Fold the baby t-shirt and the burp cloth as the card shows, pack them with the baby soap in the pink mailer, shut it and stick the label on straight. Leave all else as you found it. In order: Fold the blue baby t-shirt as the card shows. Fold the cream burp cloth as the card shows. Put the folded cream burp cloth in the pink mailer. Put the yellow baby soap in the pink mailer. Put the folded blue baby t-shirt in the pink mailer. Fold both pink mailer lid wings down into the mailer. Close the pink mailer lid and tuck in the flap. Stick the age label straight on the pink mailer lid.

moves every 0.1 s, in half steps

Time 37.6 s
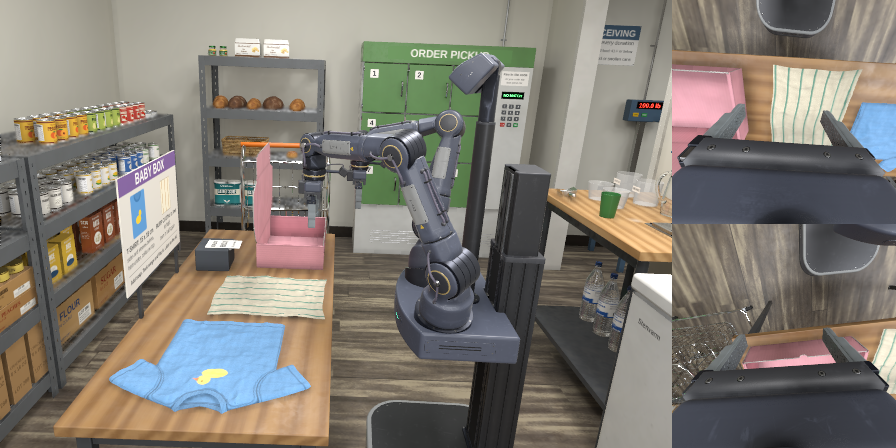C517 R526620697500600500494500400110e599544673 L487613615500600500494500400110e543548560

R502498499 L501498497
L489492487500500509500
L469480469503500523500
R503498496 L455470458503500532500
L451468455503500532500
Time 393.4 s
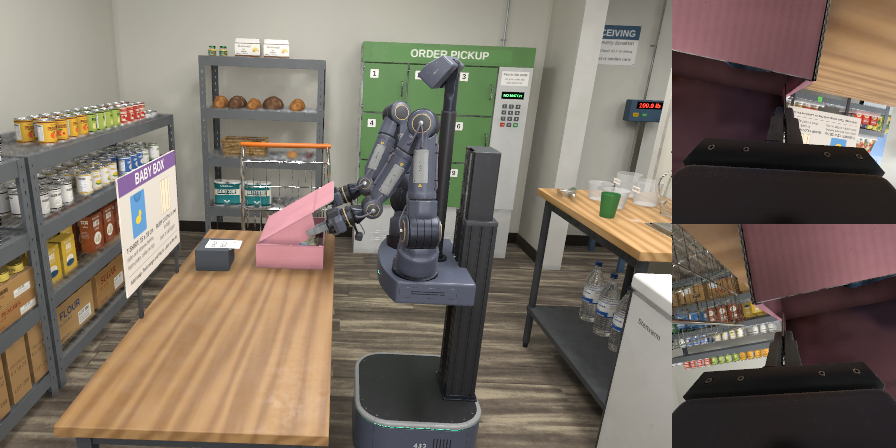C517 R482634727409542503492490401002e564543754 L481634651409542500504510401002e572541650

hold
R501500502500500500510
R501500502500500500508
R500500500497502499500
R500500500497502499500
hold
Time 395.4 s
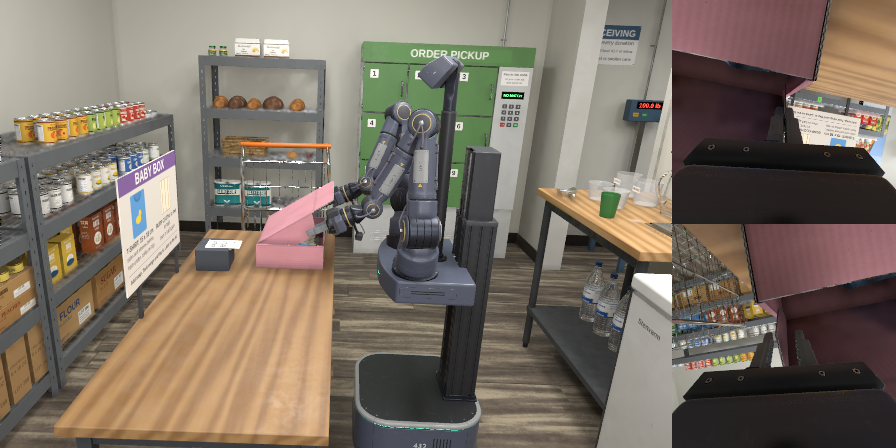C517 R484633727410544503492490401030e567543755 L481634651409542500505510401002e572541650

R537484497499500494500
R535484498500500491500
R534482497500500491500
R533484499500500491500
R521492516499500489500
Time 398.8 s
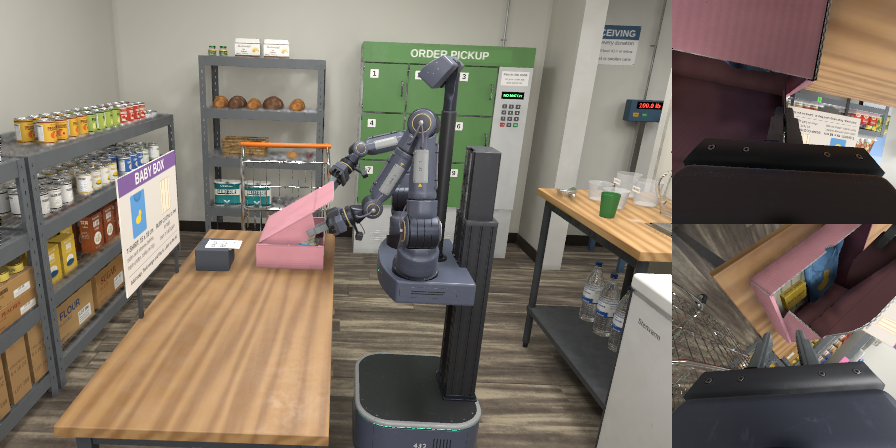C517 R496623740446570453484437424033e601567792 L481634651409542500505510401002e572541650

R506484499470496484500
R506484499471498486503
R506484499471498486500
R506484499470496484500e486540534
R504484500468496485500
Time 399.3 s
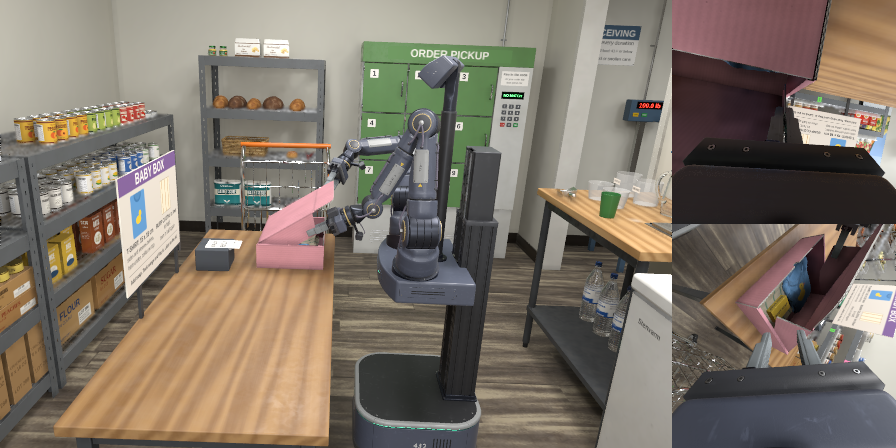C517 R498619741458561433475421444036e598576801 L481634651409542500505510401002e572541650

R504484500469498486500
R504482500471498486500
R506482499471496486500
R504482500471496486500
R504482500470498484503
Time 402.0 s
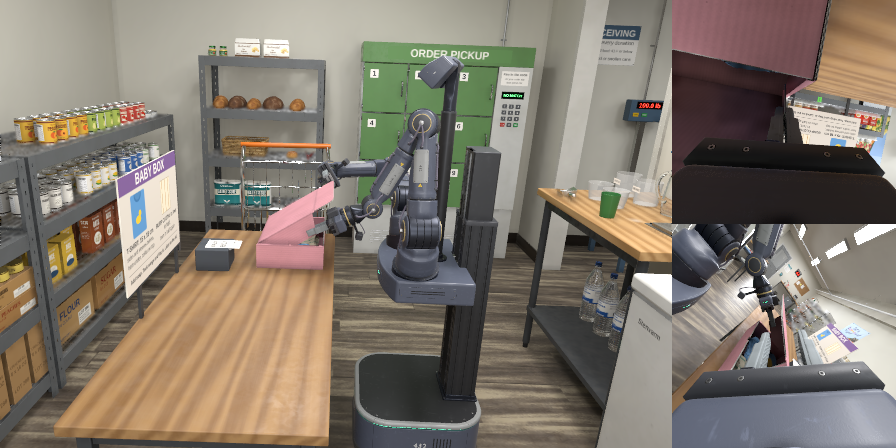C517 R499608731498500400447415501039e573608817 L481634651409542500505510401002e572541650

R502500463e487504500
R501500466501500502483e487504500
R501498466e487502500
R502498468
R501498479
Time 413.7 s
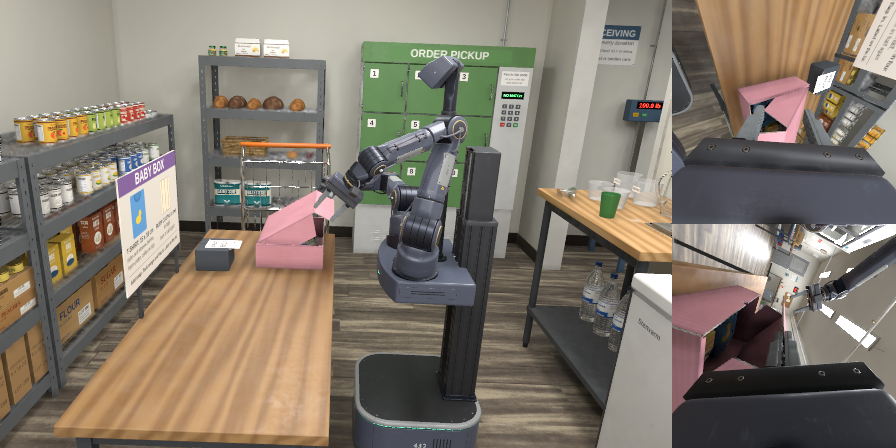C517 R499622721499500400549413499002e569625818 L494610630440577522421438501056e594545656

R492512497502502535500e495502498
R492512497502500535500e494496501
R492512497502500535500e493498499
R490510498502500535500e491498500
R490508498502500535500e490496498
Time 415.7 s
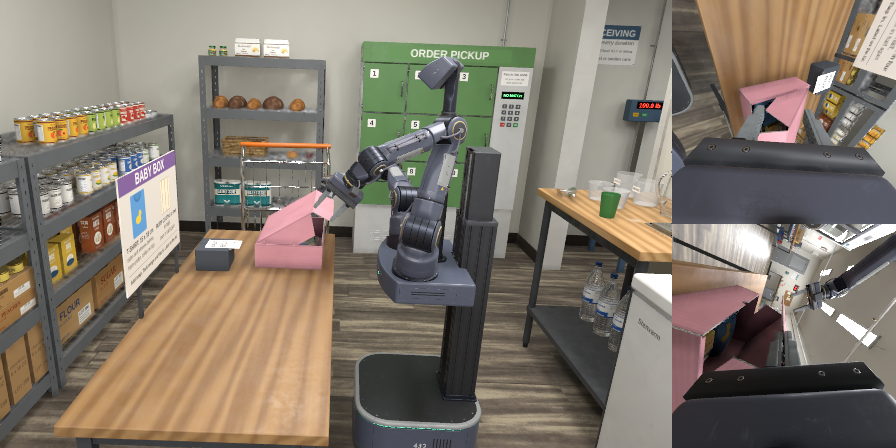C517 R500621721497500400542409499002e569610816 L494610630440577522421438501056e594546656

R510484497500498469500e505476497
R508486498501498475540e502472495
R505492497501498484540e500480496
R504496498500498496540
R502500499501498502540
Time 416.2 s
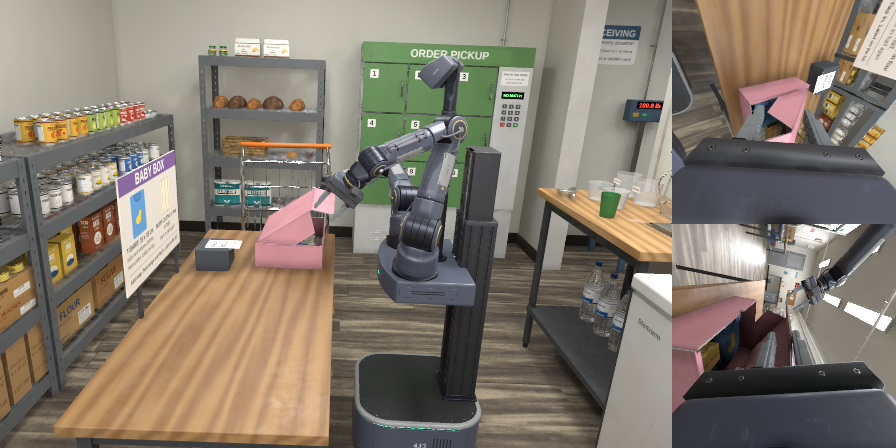C517 R501619721498499400528404500030e570605816 L494610630440577522421438501056e594545656

R501500497501500502540
R501498497500500500532
hold
hold
hold
hold
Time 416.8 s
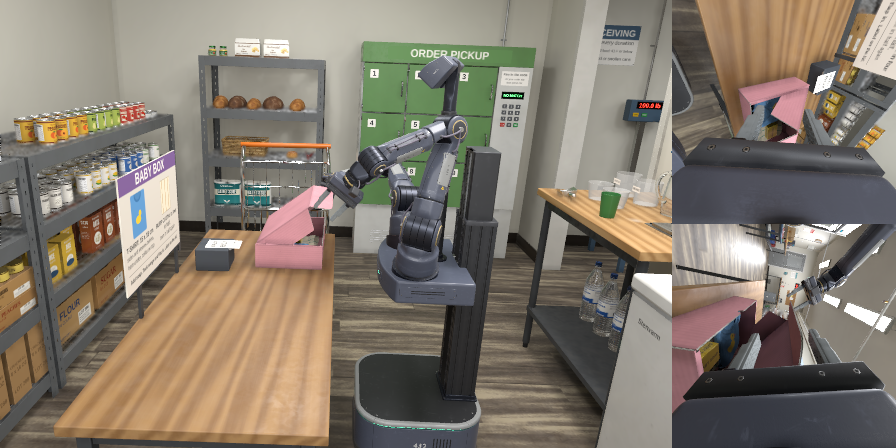C517 R501619721498500400528404500069e570605816 L494610630440577522421438501056e594545656

R502500517
R503500537
R504498545
R503496543502500499496
R503484538
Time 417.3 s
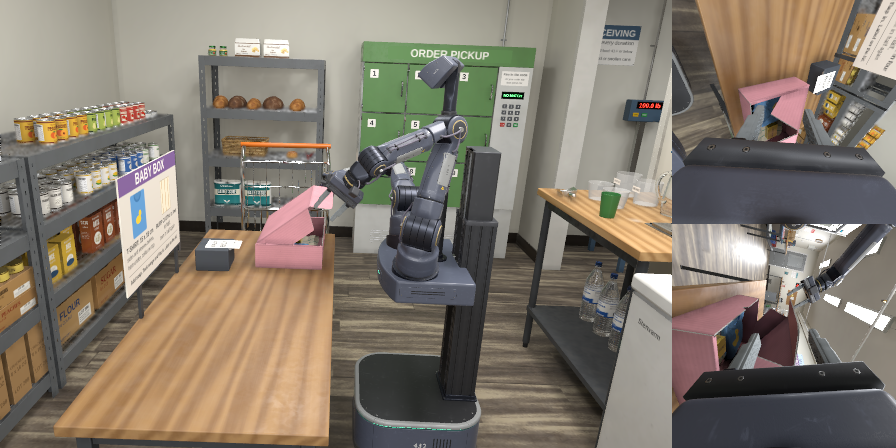C517 R501619731498500400527404499067e574605816 L494610630440577522421438501056e594545656

R503472534500500500490
R502466530
R501466529
R504478516
R502492504
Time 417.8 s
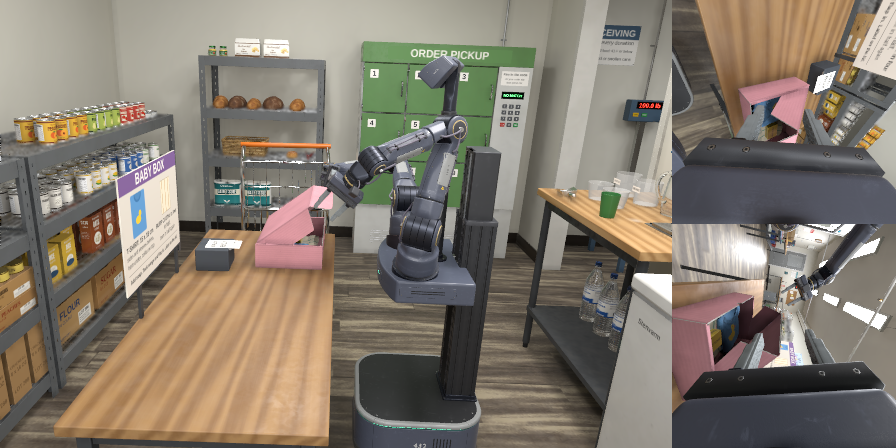C517 R501612739498500400527404499059e578601815 L494610630440577522421438501056e594545656

hold
hold
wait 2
R502498499501500502500
R501494502
R498488510506504504500
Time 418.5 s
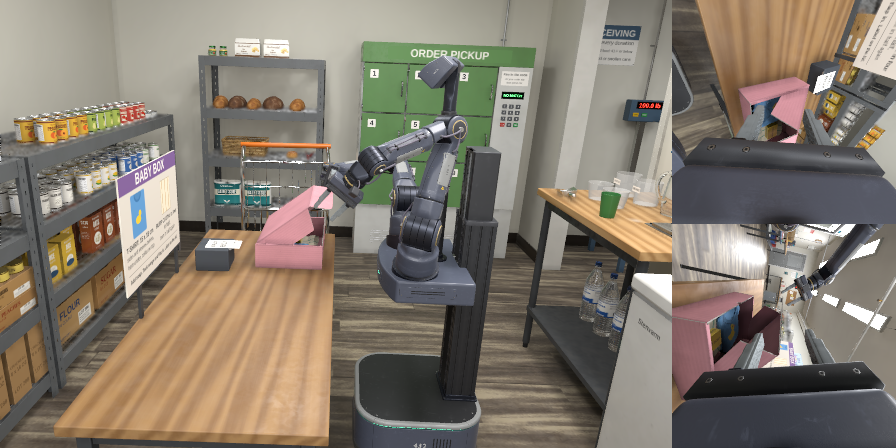C517 R501611739498500400528404499059e578601815 L494610630440577522421438501056e594545656

R495482518510508506500
R495474527513510509500
R495468531518512509500
R495458536523514511500
R496450538526516512500
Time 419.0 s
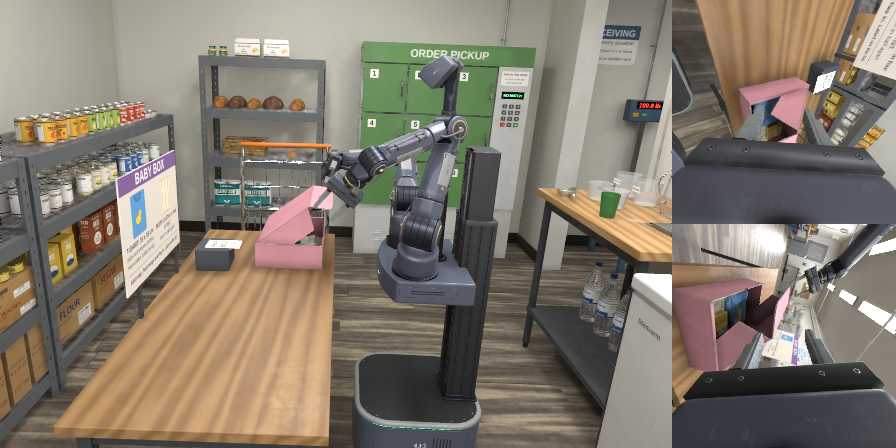C517 R499604747487514402534408482059e585590811 L494610630440577522421438501056e594545656

R497442539529516513500e538444468
R498436537531518514500e535440463
R497430530536518514500e532432453
R499426521539516512500
R495424509540516509500
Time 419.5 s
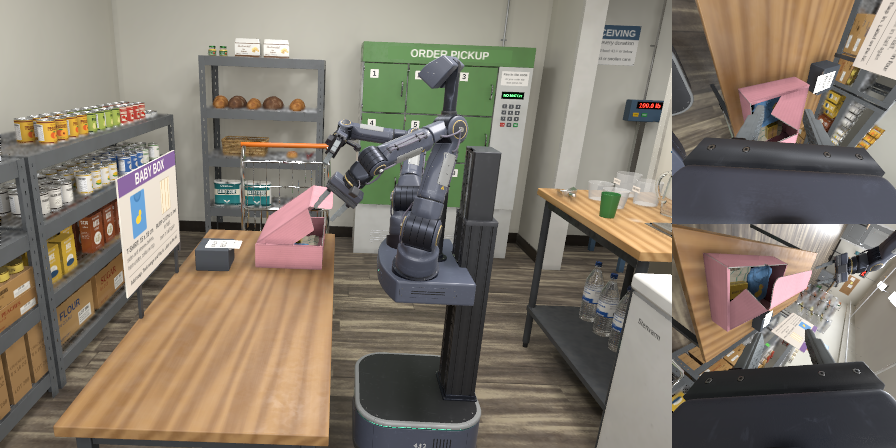C517 R498586757469542415539424448059e594572799 L494610630440577522421438501056e594545656

R492424497542516508500e509422424
R488428484543514506500e497422417
R479436470543512501500e482428415
R469446460542508499500e467434416
R462462450540506496500e454442416
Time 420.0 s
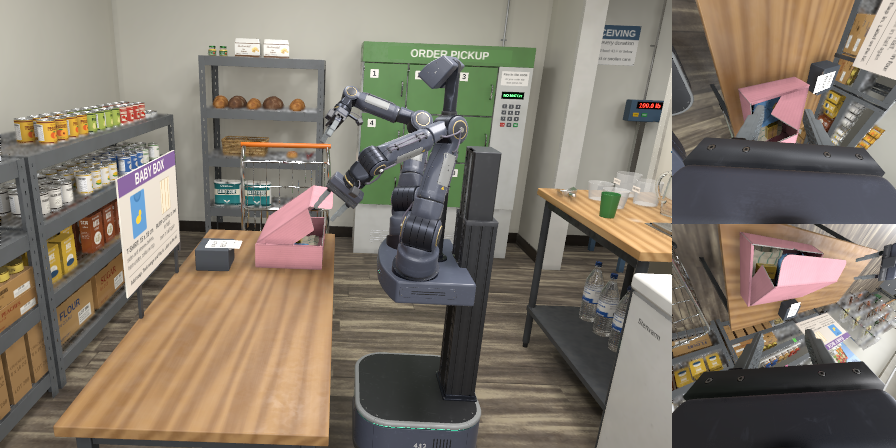C517 R493568752458570443534453418059e591552777 L494610630440577522421438501056e594545656

R451476442538504492500e440450416
R440488443535504489500
R431498451532506488500e414472431
R427508460530506488500e408486441
R422522469524506486500e400498451
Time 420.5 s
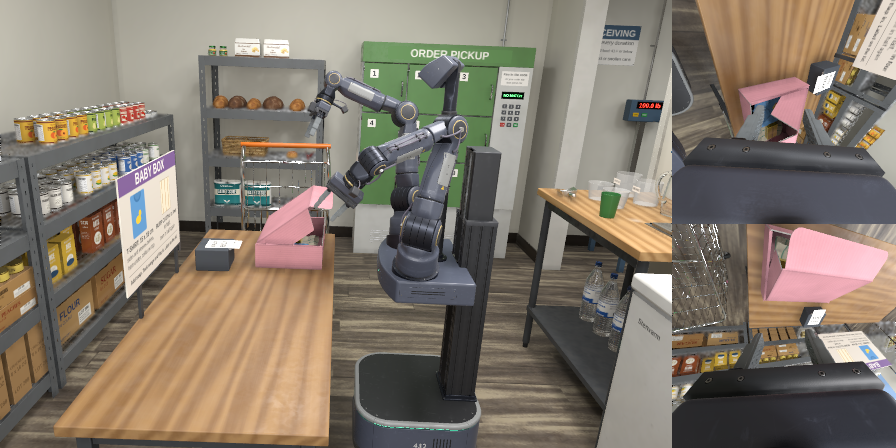C517 R476566738464589471526480406059e570543756 L494610630440577522421438501056e594545656

R424534473518506487500e399510463
R423546480513506485500e398520475
R425556488510506484500e398530483
R431560496504508485500e406538495
R437564504499508485500e411546504
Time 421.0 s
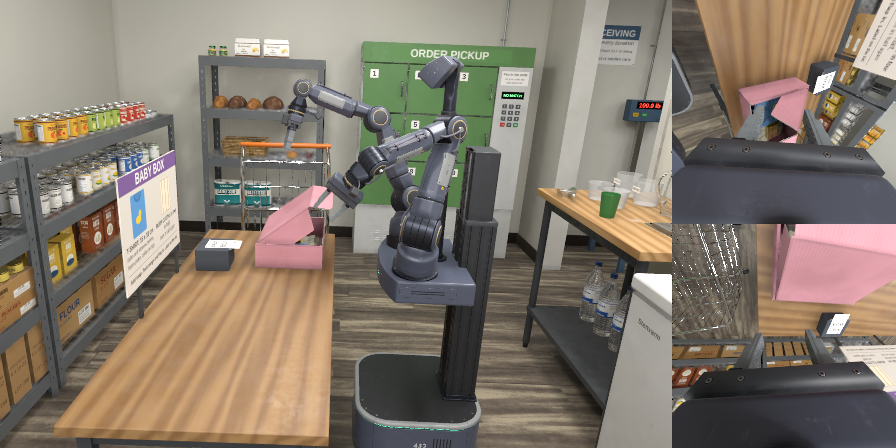C517 R455579734477596483517487402059e542549750 L494611630440577522421438501056e594545656

R444568514496508484500e419548511
R452568519495510485500e427550516
R460562522494512487500e440550519
R465560524492510488500e447552519
R474554524491510491500e457544521
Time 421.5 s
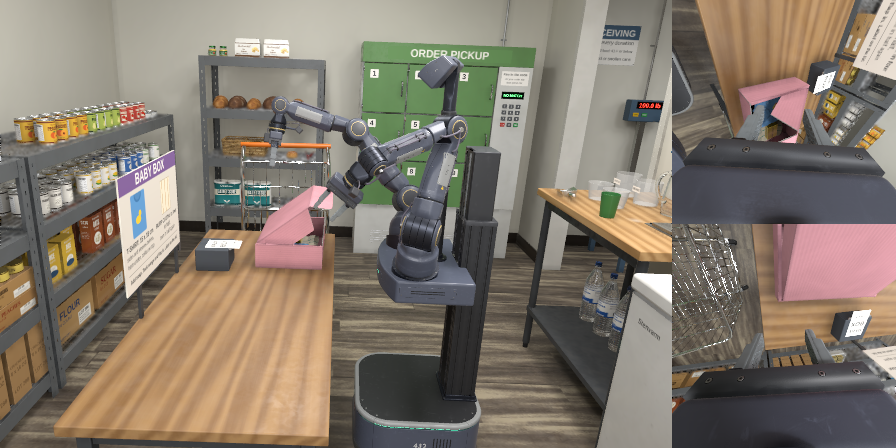C517 R442597739489597480506480402059e523563754 L494610630440577522421438501056e594545656

R480548523491510491500e465542520
R486538521494508492500e471536514 L502498499
R488530517495506494500e478528511
R494520510496504497500e487518509
R498510505499502498500
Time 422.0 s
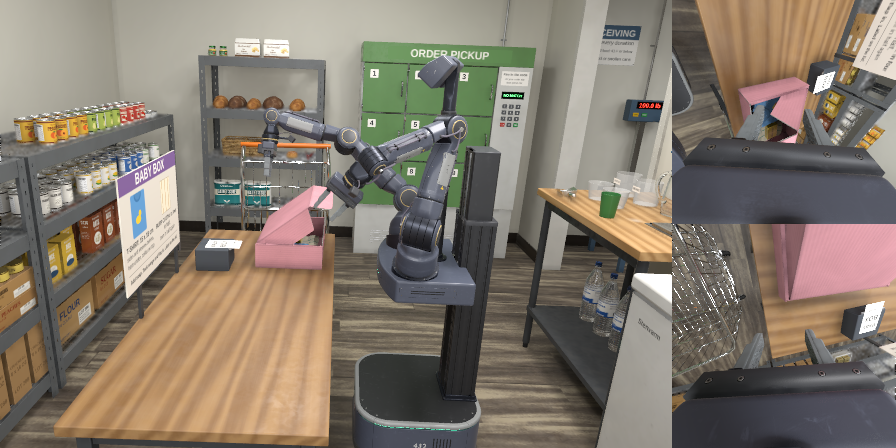C517 R438607744494596474498474403059e517571758 L494610630440577522421438501056e594545656

hold
hold
hold
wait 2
R503498501
hold
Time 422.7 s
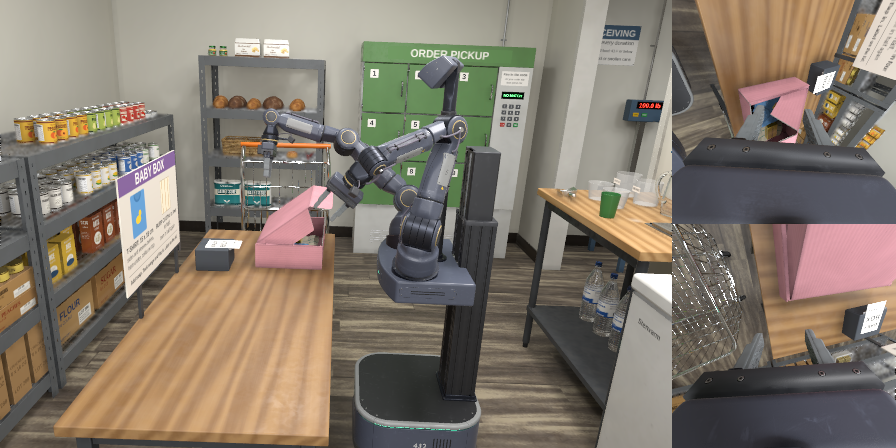C517 R437608745494597475498474403059e516572758 L494610630440577522421438501056e594545656

hold
hold
R498520470507500501500 L501482502497498499500
R493540441513500500500 L501466506496498497500
R491548428517500498500 L501458506e505504511
R492548430518500500500 L501460506498500496500e507502501
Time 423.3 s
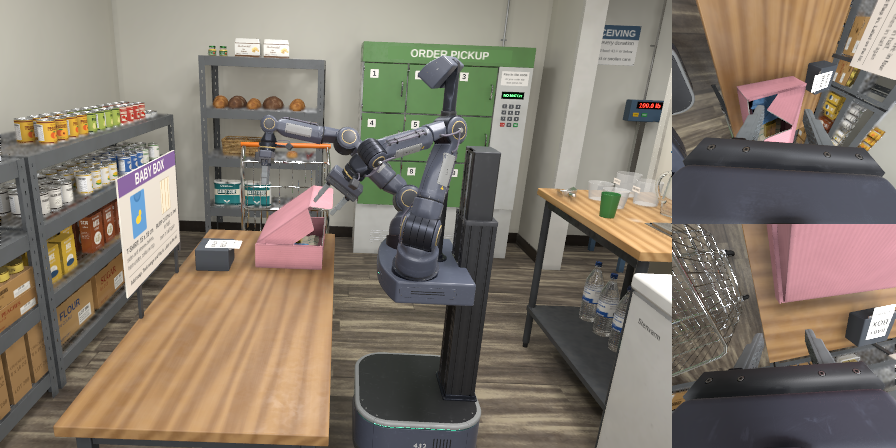C517 R436615735495598483497483402059e516571753 L494605631441578520420440501056e595546659

R492548430516500501500 L501460506498498496500e507502496
R491546433516500501500 L501460506498498496500e505502497
R491546433516500501500 L499458507496498497500e506500495
R493548432516500501500 L499458507
R499550445 L502460508499500498500
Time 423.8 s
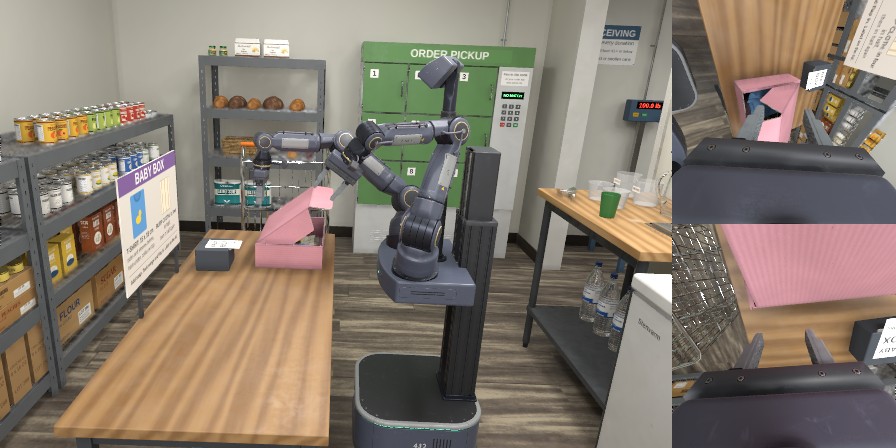C517 R433628717494600498497498400059e512573740 L493594633443580517419442502056e597546658

R507554456504500500500 L502460508498500496500
R512554465 L502458508496498497500e496496496
R512552470 L501462506496498497500e498496492
R511542481 L502476504e496498496
R508530494 L501492502
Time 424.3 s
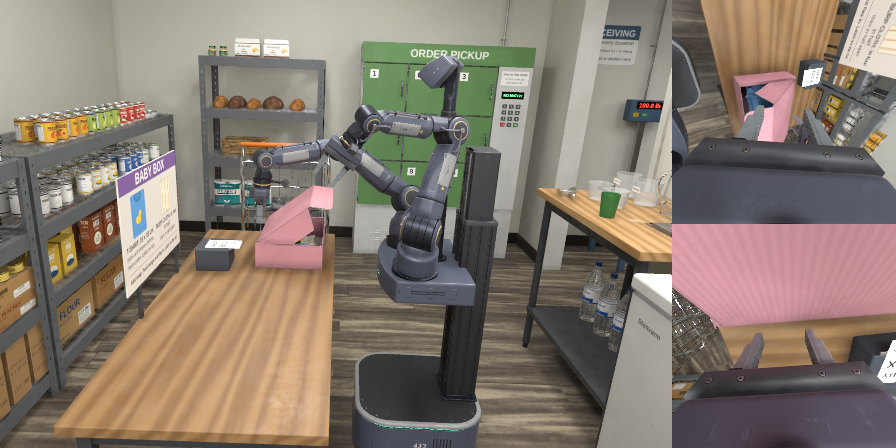C517 R435643707495600500497500400059e510574737 L493584634445582515417444502056e596546658

R507522501
R507522501
R507524501
R506522499
R504512500
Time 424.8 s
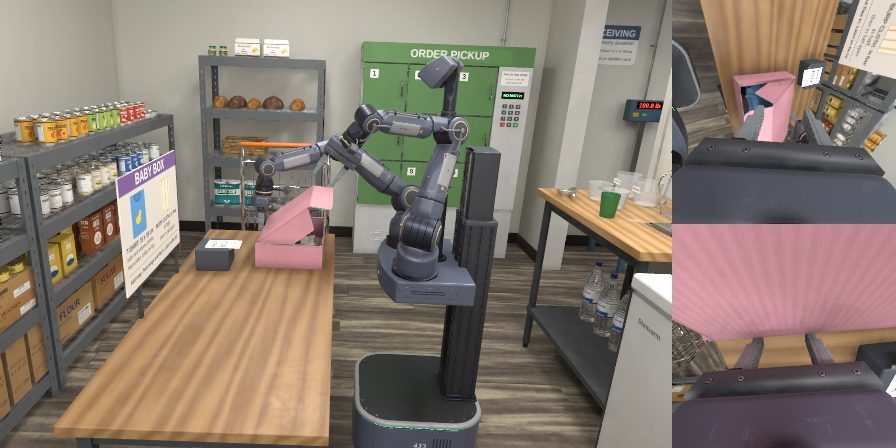C517 R437649707495600500497500400059e510575738 L493584634445582515417444502056e596546658

hold
hold
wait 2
L501500502
L501502506498502496500
L502506513497504495500
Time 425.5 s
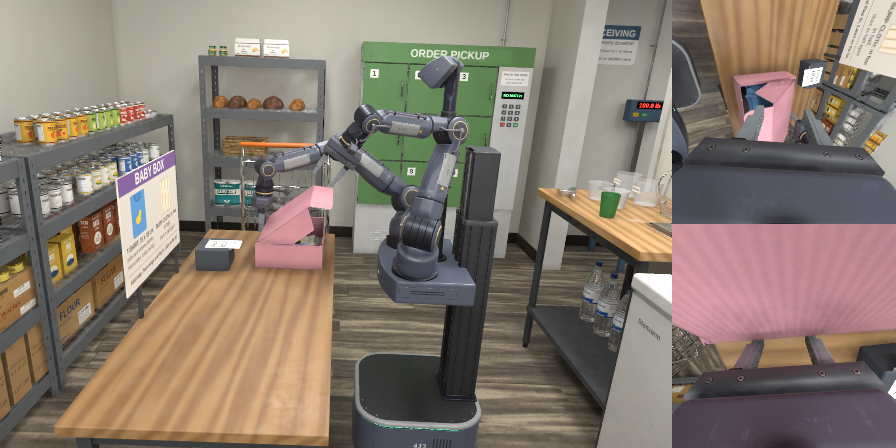C517 R437650707495600500497500400059e510574738 L493584635446583515416445503056e596546658

L500508518495506494500
L500510522493508490500
L500512527492508488500e488494495
L500516531491510487500e488494493
L502516535490512485500e484496495
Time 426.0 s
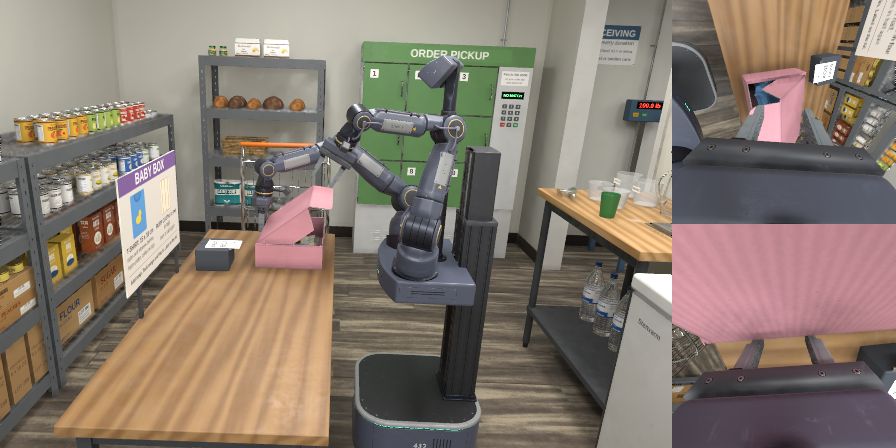C517 R437650707495600500497500400059e510574738 L492588642455589513412454512056e593545658

L503518537488512486500e482496495
L502518539488512484500e482494495
L505518542486514485500e479494495
L507518546486516485500e478494495
L509518549485516483500e475494495
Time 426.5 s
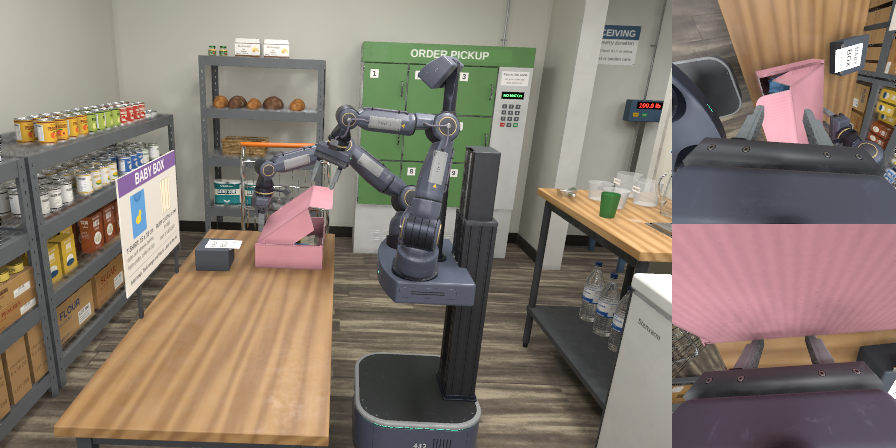C517 R437650707495600500497500400059e510574738 L493593653471595506409470529056e588544657

L508516547483516484500e473494491
L511516550483518484500e473494491
L513512549484518486500e473494491
L516508550483518488500e472494489
L517504552484520490500e474494488
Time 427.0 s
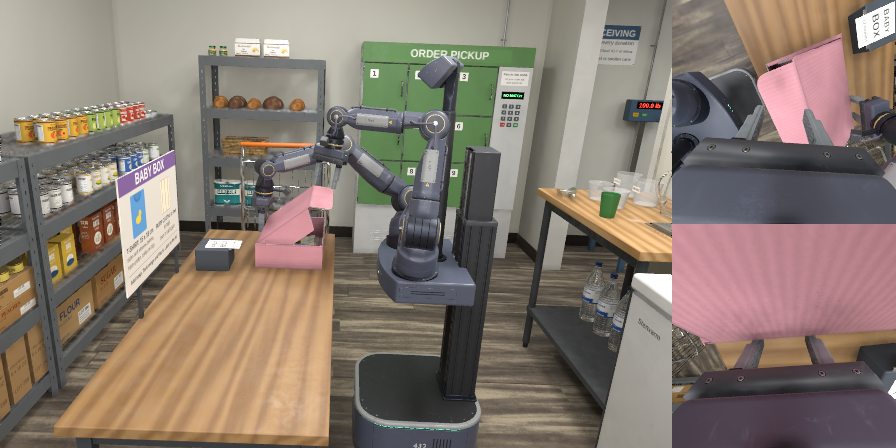C517 R437650707495600500497500400059e510574738 L495597667485599493412490547056e581542654

L519500551485520492500e471494487
L518498549486518494500e471496486
L517496547488514495500e471496486
L514496547492510497500e469496482
L510498542496504502500e469496478
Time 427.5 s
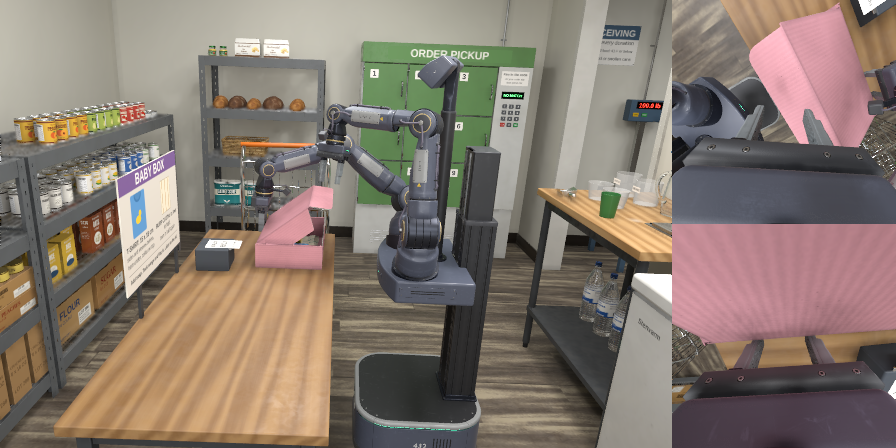C517 R437650708495600500497500400059e510574738 L499597680489598483420501560056e573541650

L507502537502498504500e467496474
L503502532505494506500e467496469
L498502523508490507500e466498468
L496500515509484509500e466500463
L494500505507480510500e468500462
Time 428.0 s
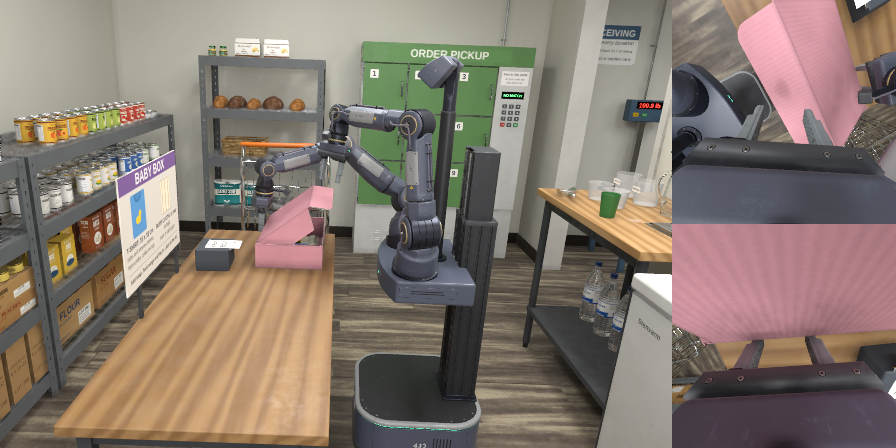C517 R437650708495600500497500400059e510574738 L499597688484598486416494554056e564540642

L491498500508478512500e471500463
L491494500509478513500e475502463
L493490499512478514500e480502463
L493486499512480514500e484502463
L493482499512482514500e487504469
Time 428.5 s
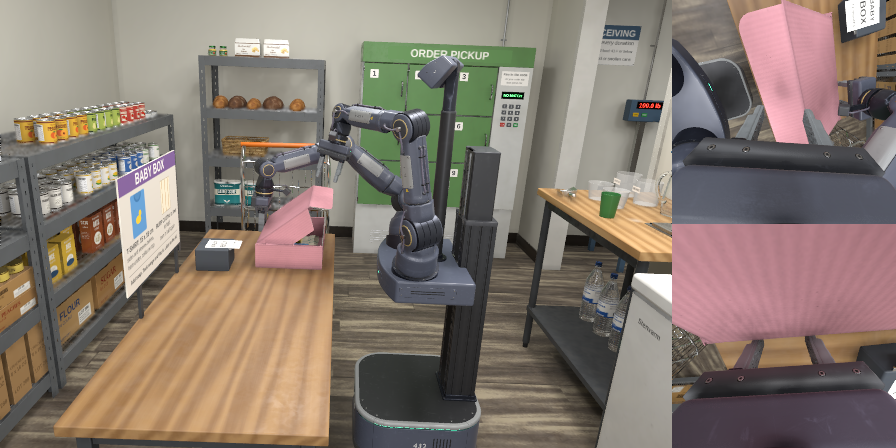C517 R437650707495600500497500400059e510574738 L496596688475596490408479534056e559541631

L494480501512482516500e489504470
L496478500514482515500e492504470
L496476502513484513500e494502474
L496476502512486514500e496502478
L498478501511486513500e498502479
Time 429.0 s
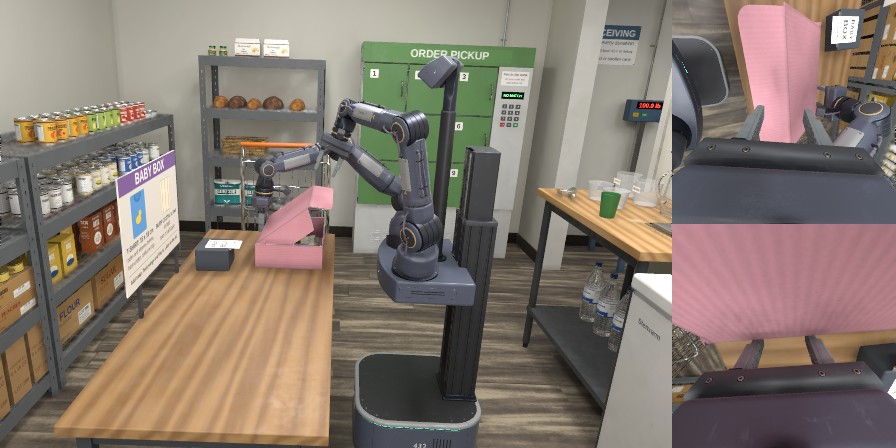C517 R437650707495600500497500400059e510574738 L494590688462592497408463516056e557541624

L499480498510488511500e500504482
L499480498510490511500e501504484
L500482500509492509500e500502487
L501486502507494505500e499500489
L503490501504496504500e499500494
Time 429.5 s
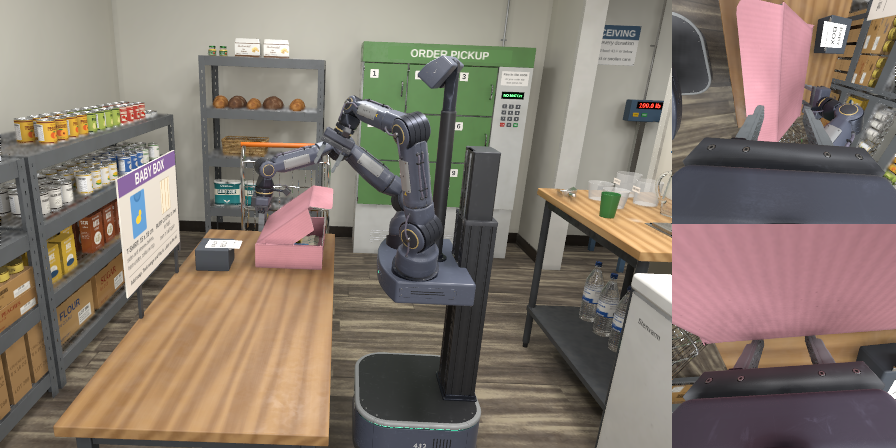C517 R437650707495600500497500400059e510574738 L493585688455589501411455504056e557542620

L502492499502498504500e500502496
hold
hold
hold
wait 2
L504498503
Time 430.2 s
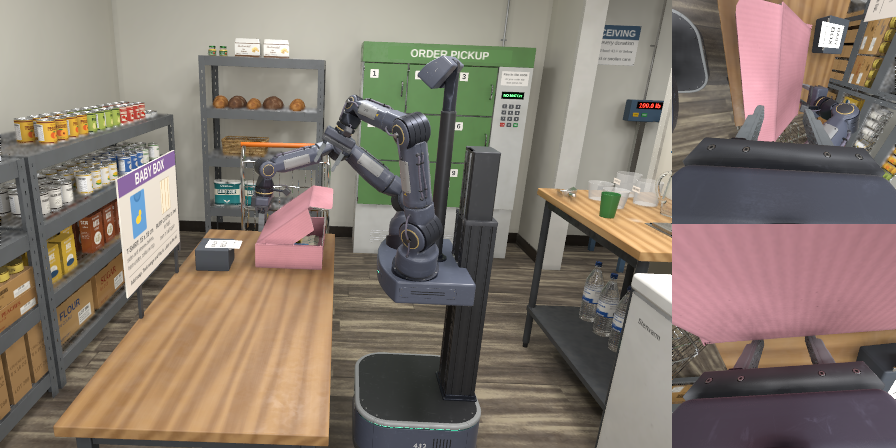C517 R437650707495600500497500400059e510574738 L493584688453588501412453503056e557542619

hold
hold
L502500499
hold
L502504504
L503526528
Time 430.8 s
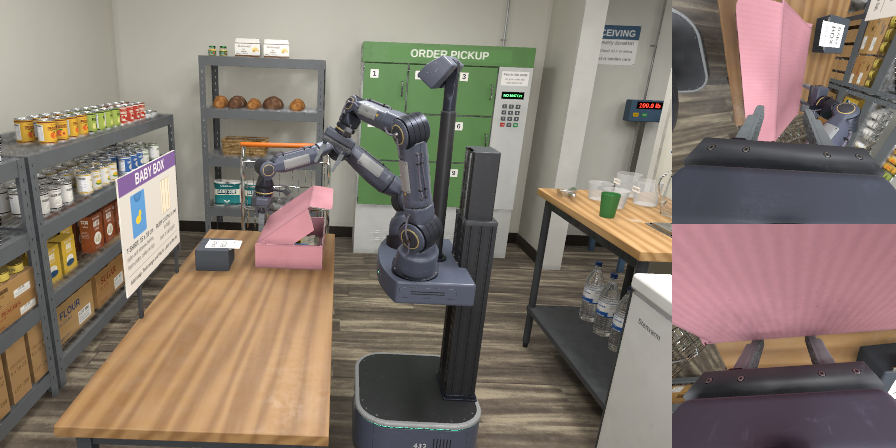C517 R437650707495600500497500400059e510574738 L493585689453588501412453503056e557542619

L500550554503498501500
L499562565
L500562563
L500552545
L498540523
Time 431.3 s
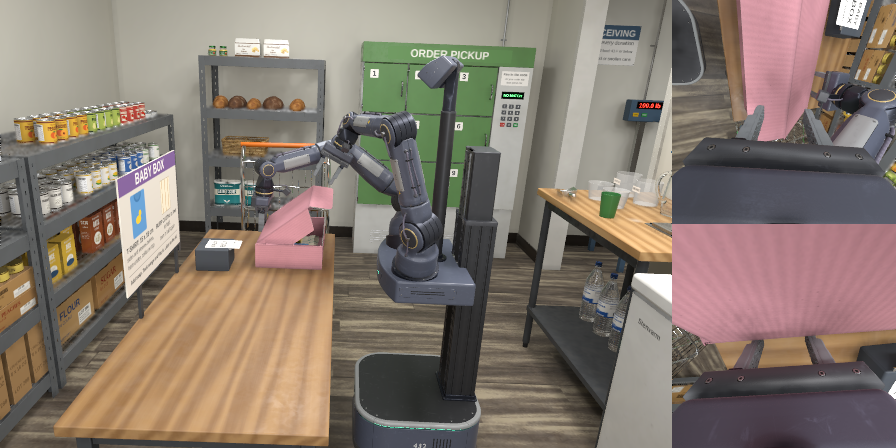C517 R437650708495600500497500400059e510574738 L492601704453588501412453502056e549543630

L499534512
L499530512
L500520509
hold
hold
hold
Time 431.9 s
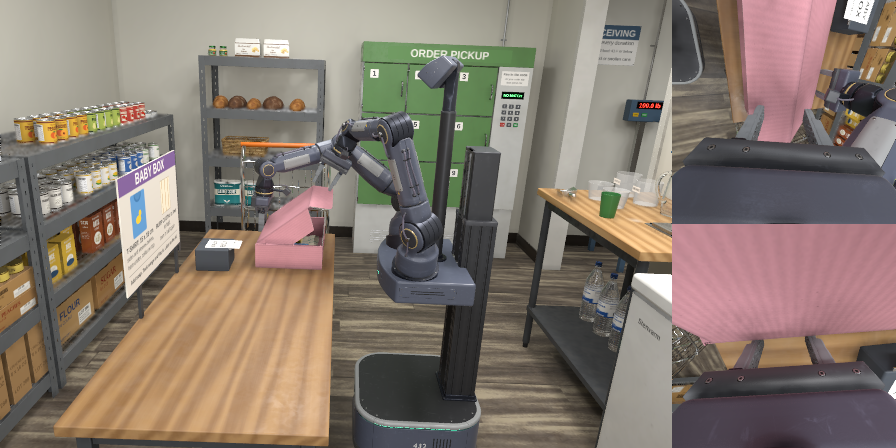C517 R437650707495600500497500400059e510574738 L492606706453588501412453502056e547544633

hold
L502504499
L500512500
L499514498
L499514498
L499518498
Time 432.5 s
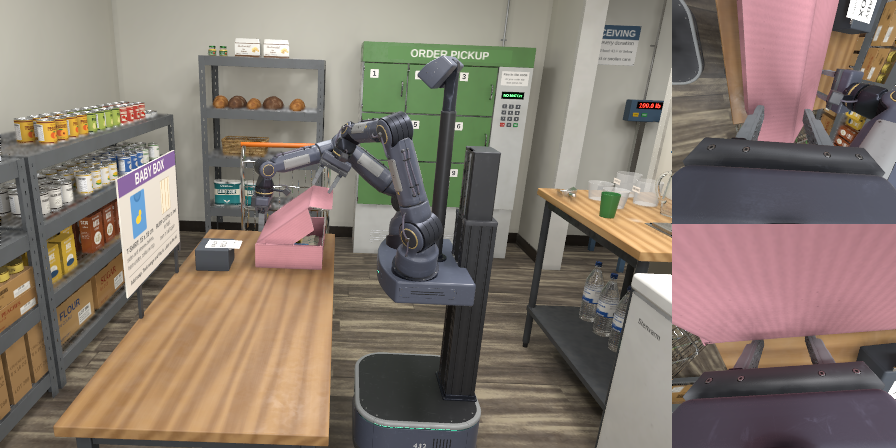C517 R437650708495600500497500400059e510574738 L491609706453588502412453502056e547544633

L497522499
L496520500
L493520499
L491518500
L490516498
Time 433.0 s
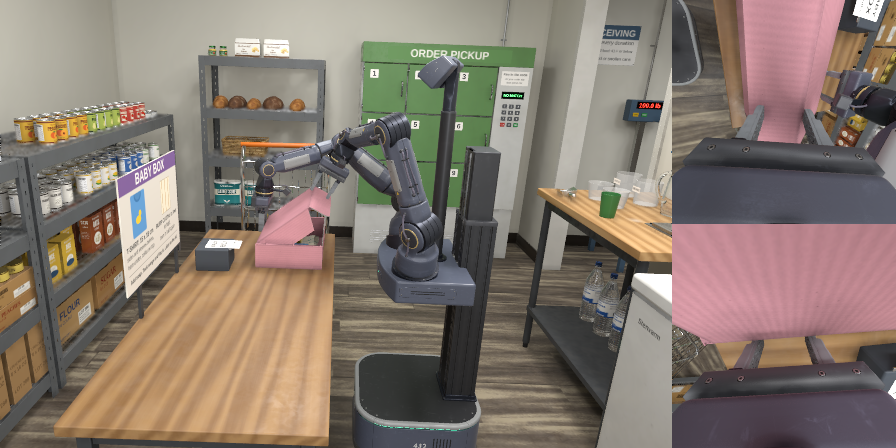C517 R437650707495600500497500400059e510574738 L490614706453588502412453502056e545544634

L493510499
L497504499499500503500
hold
hold
L491508500
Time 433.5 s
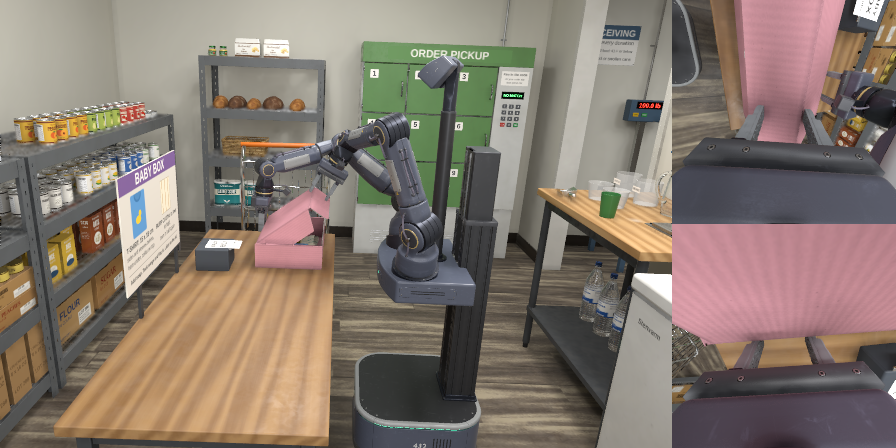C517 R437650708494600500497500400059e510575738 L489616706453588501412453502056e545544635

L484514499
L479514499
L479512499
L482510500
L484508499
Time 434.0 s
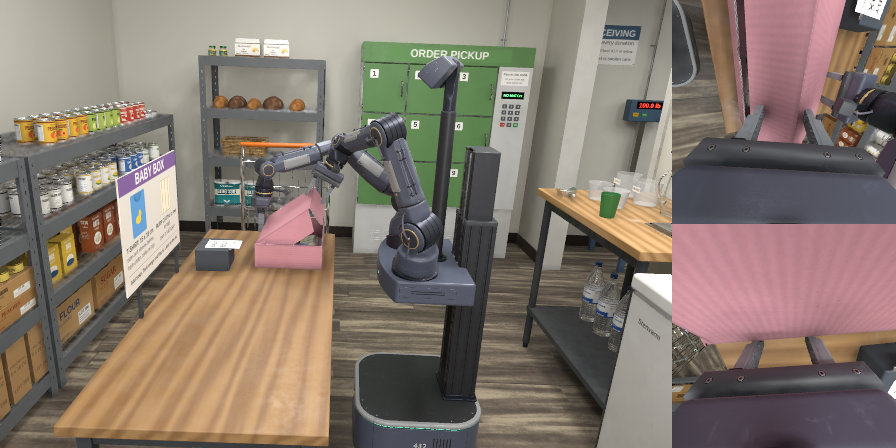C517 R437650708494600500497500400059e510575738 L485619706453588501412453502057e542545636

L488510499501500506500
L493516499501500511500
L502520499500500513500
L506522499501500515500
L508520498501500515500
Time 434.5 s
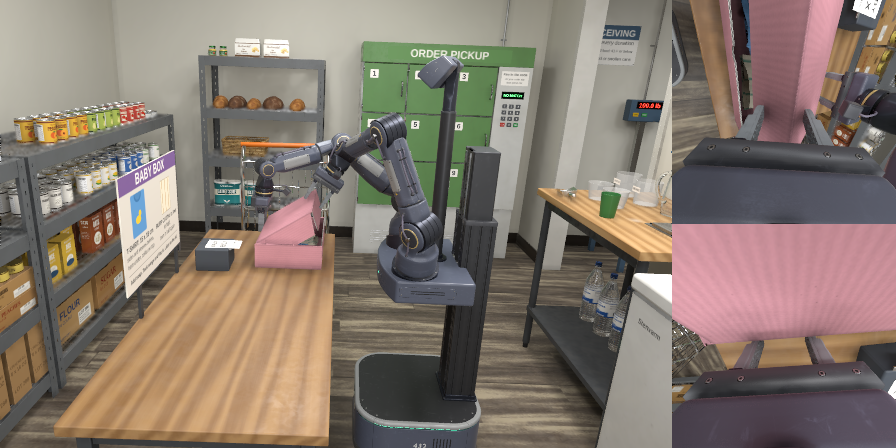C517 R437650708494600500497500400059e510575738 L484624706446584502416446502056e543545638

L508520498501500515500
L508522498499500516500
L506522499501500515500
L504512498501500511500
L502504499
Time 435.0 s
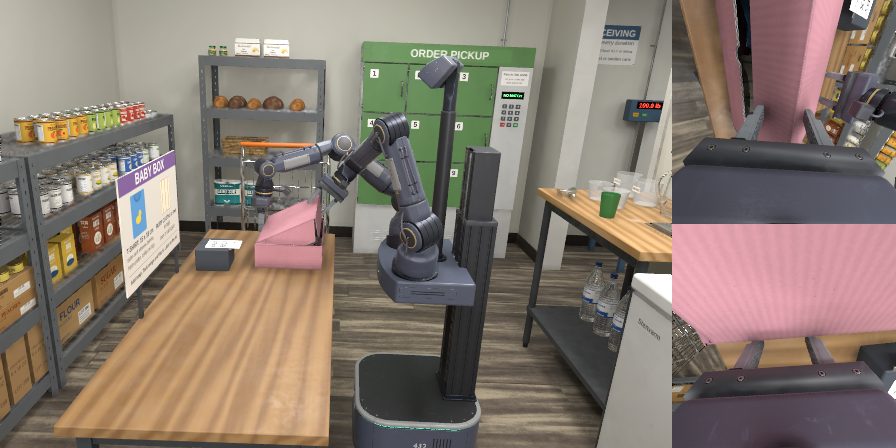C517 R437650708494600500497500400059e510575738 L486629706437577502423437502057e545545640

hold
hold
L502506499500500504500
L504512498500500509500
L504514500501500511500
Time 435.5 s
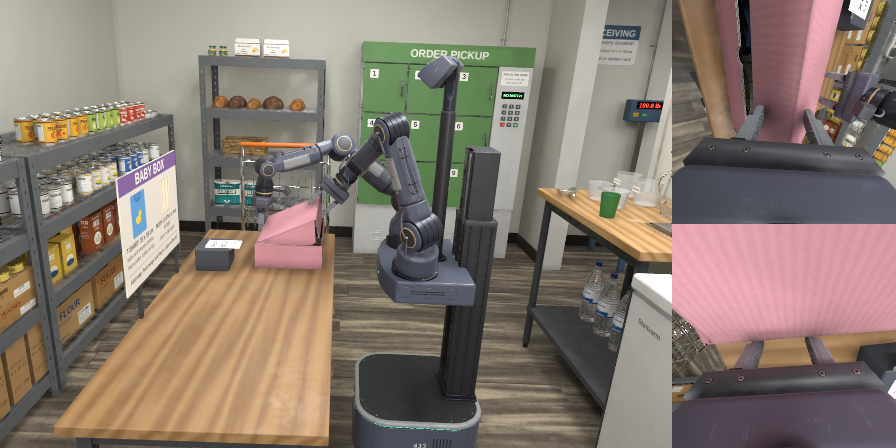C517 R437650708494600500497500400059e510575738 L487630706434575502425434502057e546545641

L504514500500500509500
L504514500500500509500
L504514498501500511500
L502514499501500511500
L502512499500500509500
